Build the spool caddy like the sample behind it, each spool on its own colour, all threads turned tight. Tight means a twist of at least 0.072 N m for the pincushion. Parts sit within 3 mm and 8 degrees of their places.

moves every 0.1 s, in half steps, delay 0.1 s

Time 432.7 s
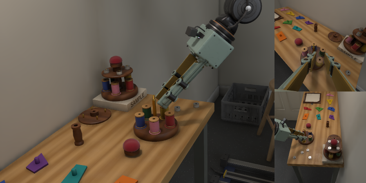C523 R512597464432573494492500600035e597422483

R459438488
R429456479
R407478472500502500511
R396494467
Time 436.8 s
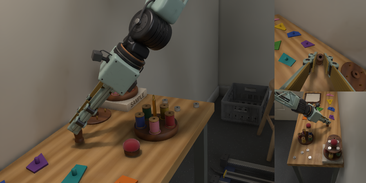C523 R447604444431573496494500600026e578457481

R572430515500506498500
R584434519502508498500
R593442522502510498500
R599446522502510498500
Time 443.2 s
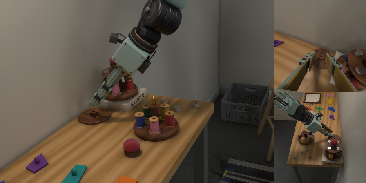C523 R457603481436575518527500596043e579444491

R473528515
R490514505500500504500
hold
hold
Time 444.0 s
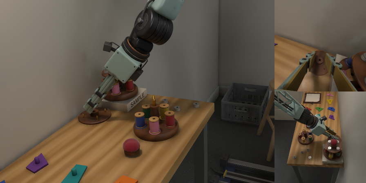C523 R452609484435574518528500596043e575453493

R500518500
R500514500
R500510500
R500504500
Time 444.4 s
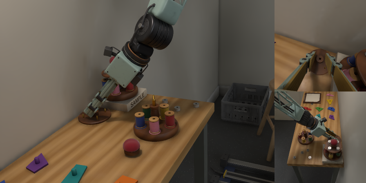C523 R452612484435574518528500596043e574455493

hold
hold
R500500500500500500480
hold
hold
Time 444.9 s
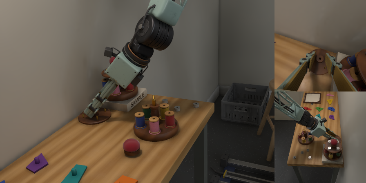C523 R452613484435574518528500596043e574456493

hold
hold
hold
R500496500
R500486500500500500490
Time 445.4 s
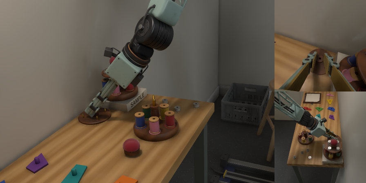C523 R452613484435574518528500596029e574456493

R504470498
R521446488
R540428478
R559422468
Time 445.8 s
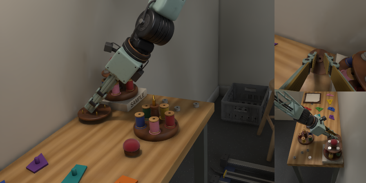C523 R453607483435574518527501596029e576451493

R572428460
R582438453
R587442451
R591450448
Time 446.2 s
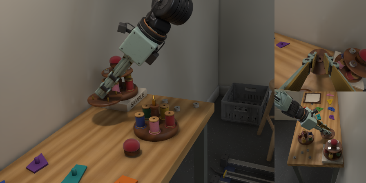C523 R467592476434573517527501596029e586434488

R593456448
R595460448
R595468446
R593476448
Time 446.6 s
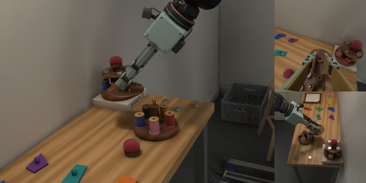C523 R485582465434573517527501596029e598421481

R586486453
R563500465
R538510478
R515514490
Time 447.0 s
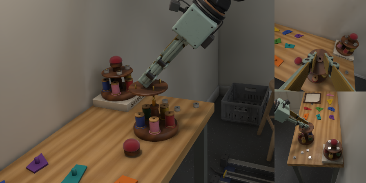C523 R502578456434573518527501596029e608415473

hold
hold
hold
R502506500
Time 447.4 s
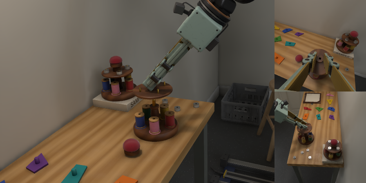C523 R504580454435574519528500596029e608416472

R502514500
R500516500
R500514500500502500500
R502512500
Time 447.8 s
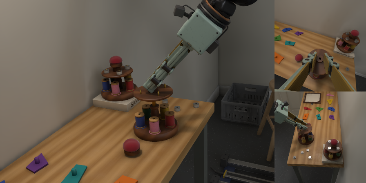C523 R504582454435574518528500596029e607417471

R502516500
R500516500
R500514500
R500510500
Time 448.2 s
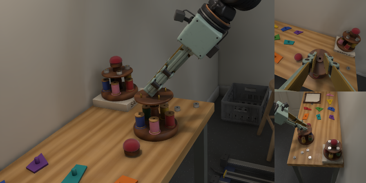C523 R504585454435574519528500596029e606419470

R500510500
R500512500
R500514500
R500518500
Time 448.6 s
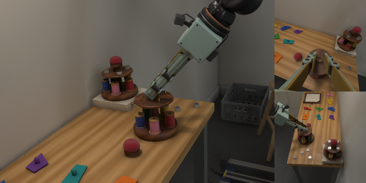C523 R504588454435574519528500596029e605421469

R500520500
R500516500
R500508500
R500502500
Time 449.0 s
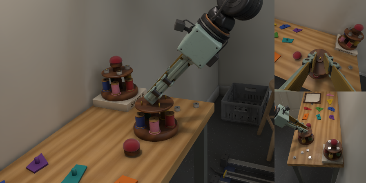C523 R504591454435574519528500596029e604424468

hold
R500500500
hold
R500500500500500500510
R500500500500500500507
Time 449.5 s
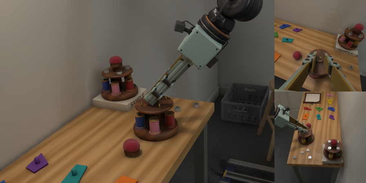C523 R504592454435574519528500596029e603424468

hold
hold
R500498500
R500486500
R500472502
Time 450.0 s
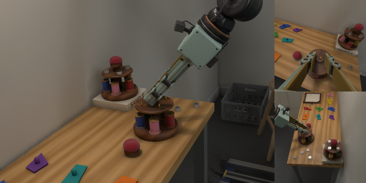C523 R504592454435574519528500596036e603424468

R504458516500496498500
R508456533500490498500
R514472559500484496500
R520496578500480496500
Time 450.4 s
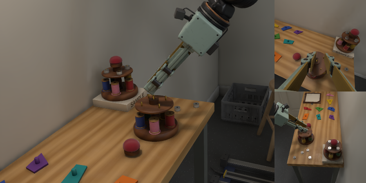C523 R505583459435574516524500597036e606417473

R521524588499478494500
R521542586499478494500
R518564575500480496500
R517580565500482496500
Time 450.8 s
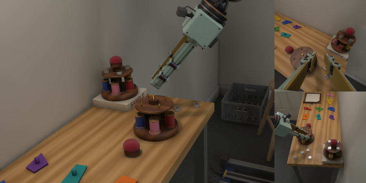C523 R509589476435576506509500600036e602413487

R513592545500488496500
R507590527500492498500
R503574510
R500548504
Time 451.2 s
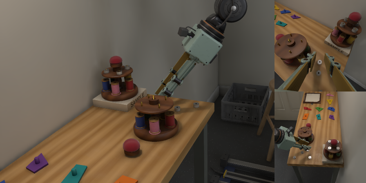C523 R512605484436577500501500600036e590424493

R500520502
R500506500
hold
hold
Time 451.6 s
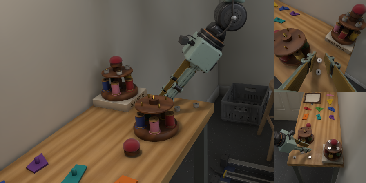C523 R512611484436577500500500600036e587430493

R500506500
R500510500
R500516500
R500516500
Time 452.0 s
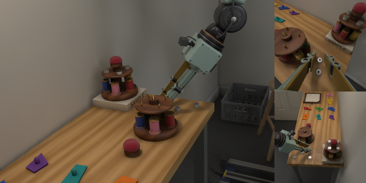C523 R512612484436577500501500600036e586431492

R500512500
R500508500
hold
R500502500
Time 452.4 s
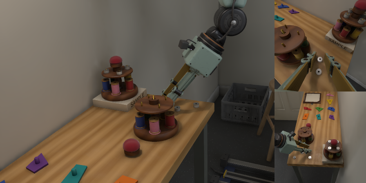C523 R512615484436577500501500600036e585433492

hold
R500500500500500500477
hold
hold
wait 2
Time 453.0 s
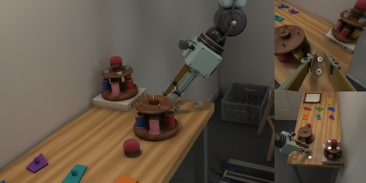C523 R512615484436577500501500600035e585433492

hold
hold
hold
R500494500
R500482500500500500490
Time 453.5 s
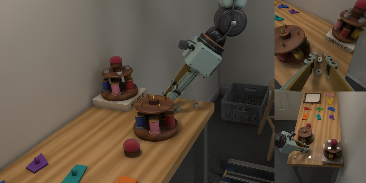C523 R512615484436577500501500600020e585433492

R500462498
R501438492500498498500
R502420480500496498500
R500408466500494498500
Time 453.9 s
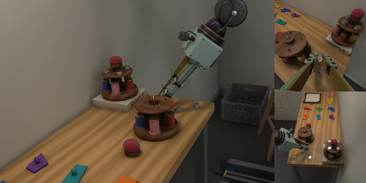C523 R512605483436577500499500600019e588427493

R501412448500490500500
R501424430500486500500
R502442419500484500500
R501462417500484500500
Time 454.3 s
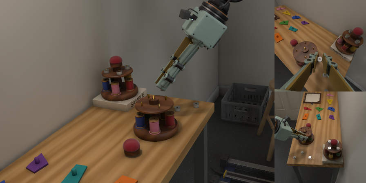C523 R512589472437578495492500600019e599413492

R502480427498486500500
R503498449498488502500
R501506474
R499504490498496500500
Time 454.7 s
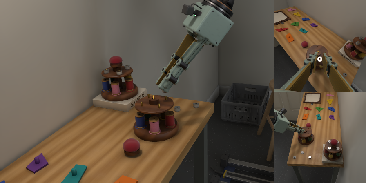C523 R513585459437577490484499599019e604410487

hold
hold
hold
R500508502
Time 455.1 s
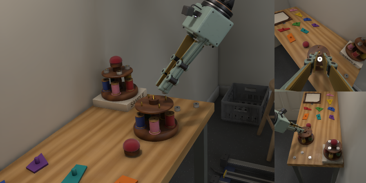C523 R513586458438578489483500598019e604410487

R500516502
R500516500
R500510500
R500506500
